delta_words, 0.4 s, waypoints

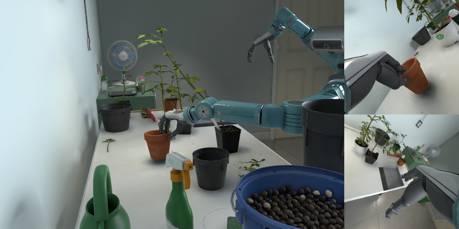R 426 132 1543, 0 100 0, -77 0 64, 96, tips 15 -12 123, 21 106 124, 4 106 125. L -32 367 1146, -39 88 26, 74 47 -49, 5, tips 14 -33 124, 21 -52 125, 5 -55 125. Camera 484, -1 24 97, 100 4 0

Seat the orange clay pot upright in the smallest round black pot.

R right 1 L right 2 up 7 near 2 tipleft 1 close 5t505473489i498519491m500510495
